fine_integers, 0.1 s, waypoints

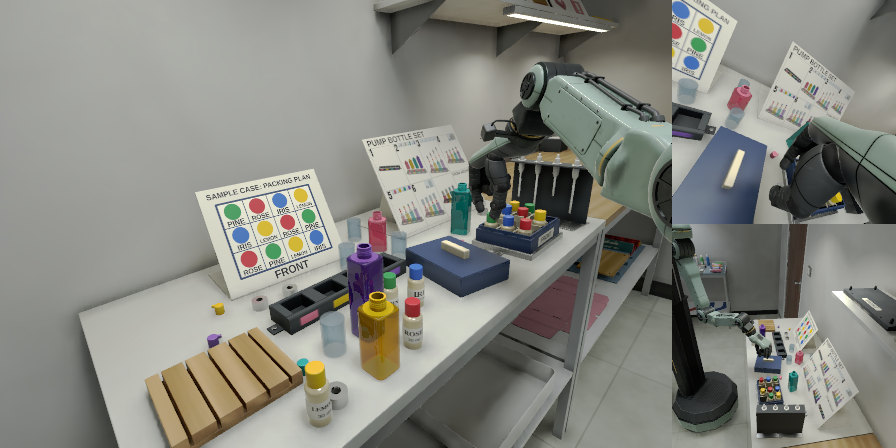R 637 -145 142, 1 -3 -100, 100 -7 1, 15, tips 19 32 148, 21 81 150, 8 52 90, -13 49 79. Base. Camera 22 320 378, 92 -21 -33, -25 -97 -7
63679,-14456,14160,22786,21223,-193,1514,1925,3215,14821,2059,8054,15000,770,5226,8960,-1344,4867,7924,0,0,0

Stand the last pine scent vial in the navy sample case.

61324,-7286,14254,20917,23725,288,1582,1964,3279,14828,2046,8035,14994,735,5219,8988,-1392,4861,7870,-32,0,-6
